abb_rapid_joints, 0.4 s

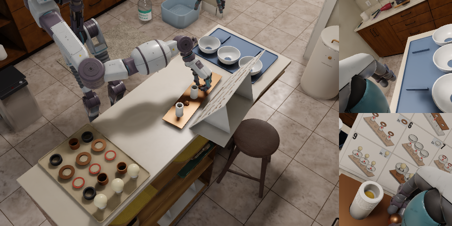R joints 90 2 -82 85 34 -81 70, 710 288 42, -2 1 -100, 98 22 -2, 15, tips 21 40 153, 34 75 154, 9 77 153. L joints 116 119 -93 137 56 -76 67, 382 612 194, 0 0 -100, -70 -71 0, 119, tips 22 14 152, 34 -130 153, 9 -130 155. Torso joints 489. Camera 1557 -551 1267, -50 38 -78, 60 80 0
T_ROB_R: MoveAbsJ [89.6,1.6,-81.6,85.0,34.0,-81.0,69.7], vmax, fine, tool0;
T_ROB_R: g_MoveTo 15.0;
T_ROB_R: Set_thumb [20.7,40.2,152.6];
T_ROB_R: Set_index [33.8,74.6,153.9];
T_ROB_R: Set_middle [9.3,76.7,153.5];
T_ROB_L: MoveAbsJ [116.5,119.5,-92.9,137.2,55.9,-76.0,66.6], vmax, fine, tool0;
T_ROB_L: g_MoveTo 119.0;
T_ROB_L: Set_thumb [21.9,13.5,151.6];
T_ROB_L: Set_index [33.9,-130.1,153.4];
T_ROB_L: Set_middle [8.7,-129.8,154.8];
Set_torso [489.0];

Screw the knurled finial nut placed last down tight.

T_ROB_R: MoveAbsJ [95.7,-2.9,-89.4,80.9,37.5,-90.5,92.8], vmax, fine, tool0;
T_ROB_R: g_MoveTo 17.5;
T_ROB_R: Set_thumb [20.7,39.1,152.6];
T_ROB_R: Set_index [33.8,75.7,153.9];
T_ROB_R: Set_middle [9.3,77.9,153.6];
T_ROB_L: MoveAbsJ [116.5,119.3,-92.7,137.5,55.8,-76.3,66.9], vmax, fine, tool0;
T_ROB_L: Set_thumb [21.8,13.6,151.5];
T_ROB_L: Set_index [33.1,-129.6,153.3];
T_ROB_L: Set_middle [8.7,-129.9,154.8];
